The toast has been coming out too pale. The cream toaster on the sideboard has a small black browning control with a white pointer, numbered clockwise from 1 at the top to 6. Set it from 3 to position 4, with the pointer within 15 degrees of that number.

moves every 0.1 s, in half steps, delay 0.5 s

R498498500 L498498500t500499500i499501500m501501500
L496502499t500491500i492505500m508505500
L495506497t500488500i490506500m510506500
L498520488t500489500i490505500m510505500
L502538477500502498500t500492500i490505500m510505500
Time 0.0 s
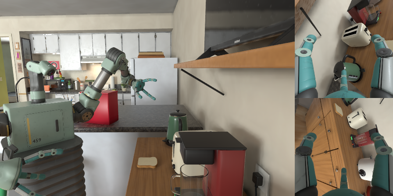C509 R419580393573540555569458440142t500418647i571541647m429541647e314588360 L503532551569534436428528437142t500582647i571459647m429459647e454478529

L506556464502502500500t500494500i490505500m510505500
L508570456t500495500i491506500m509506500
L509578450502502502500t500495500i491506500m509506500
L511582447503502504500t500493500i490506500m510506500
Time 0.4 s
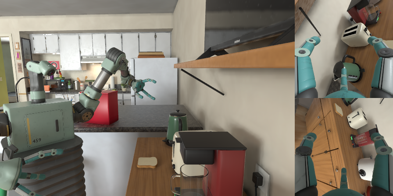C509 R419580393573540555569459440142t500418647i571541647m429541647e314588360 L503533551569534436428528437127t500572647i562464647m438464647e454478528

L511582445503504504500t500492500i490506500m510506500
L511580445505502503500t500491500i490506500m510506500
L511580445t500492500i490506500m510506500
L511580445504502501500t500492500i489506500m511506500
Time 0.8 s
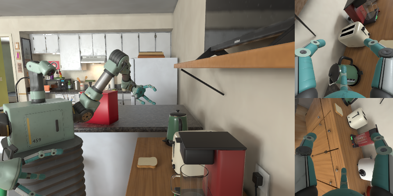C509 R419580393573541555569458440142t500418647i571541647m429541647e314588360 L505544544569534436427529437104t500563647i551471647m449471647e459481526

L509582446t500491500i489506500m511506500
L509582446t500489500i489506500m511506500
L509582446502500500500t500488500i495503500m505503500e542556474
L508580444t500487500i495503500m505503500
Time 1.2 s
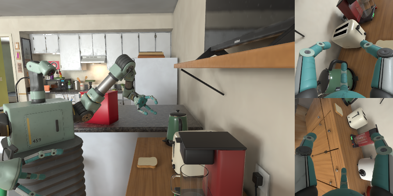C509 R419580393573541555569458440142t500418647i571541647m429541647e314588360 L507559534567537436426529439079t500553647i539478647m461478647e468488522

L508580444t500487500
L508580444502502502500t500496498i492505497m508505497
L510580443504502501500t500488495i483510492m517510492
L512578441t500497500i501499500m499499500
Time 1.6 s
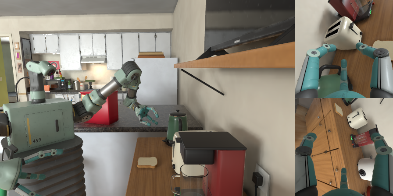C509 R419580393573541555569458440142t500418647i571541647m429541647e314588360 L509574524567538436425529440052t500541647i526485647m474485647e477498517

L514574439506498499500
L517568436506494497500
L514558432507490495500
L512546431509486492500
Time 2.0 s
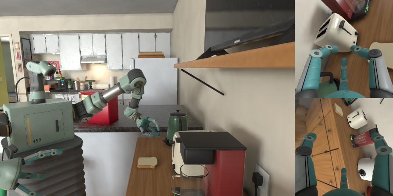C509 R419580393573541555569458440142t500418647i571541647m429541647e314588360 L511589513566539436425530441033t500529646i519489645m481489645e484508513

L507532438509484492500e475552383
L501520447508484490500e469540394
L497510462507486493500e470528420
L494504477505490495500
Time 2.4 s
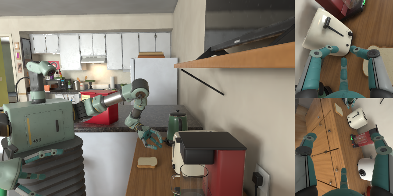C509 R419580393573541555569458440142t500418647i571541647m429541647e313588360 L515603502568540438426533441035t500526647i522487646m478487646e489521502

L494500489504494497500
L496500499
hold
hold
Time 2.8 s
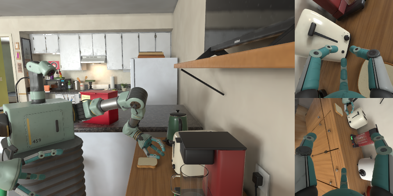C509 R419580393573540555569459440142t500418647i571541647m429541647e313588360 L516609490576539448435540436036t500526647i522487646m478487646e485532479

hold
hold
hold
hold
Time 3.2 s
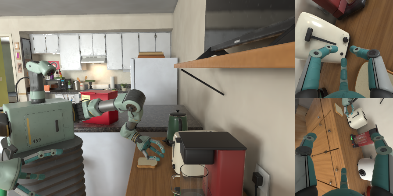C509 R418580393573540555569458440142t500418647i571541647m429541647e313588360 L516610489578539451437542435036t500526647i522487646m478487646e483533475

hold
L498496502
hold
L496496503
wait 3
L505504493e487520472
L513512479e474536446
L522522466e459556418
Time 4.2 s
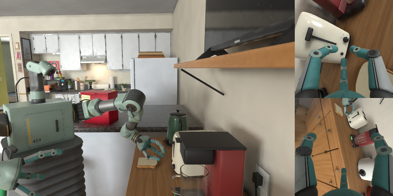C509 R419580393573540555569458440142t500418647i571541647m429541647e313588360 L516609489578539451437542435036t500526647i522487646m478487646e483533475

L529526456e450562413
L533528456e453558427
L533526460498500498500e462544444
R499496504 L531520470e468540459
L529516479e474532466
